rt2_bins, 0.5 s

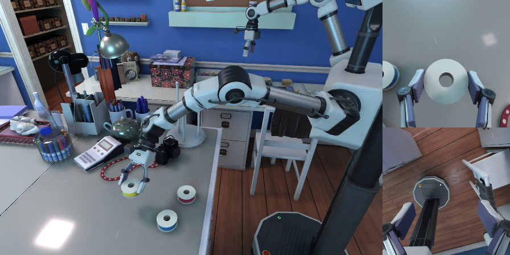R 563 -247 322, 0 0 -100, 0 -100 0, 96. L 603 703 90, -4 69 -73, 100 6 1, 66. Camera 120 1090 684, 45 -72 -53, -85 -53 -1

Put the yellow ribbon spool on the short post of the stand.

0 128 128 128 128 128 128 0 130 57 192 117 133 152 101
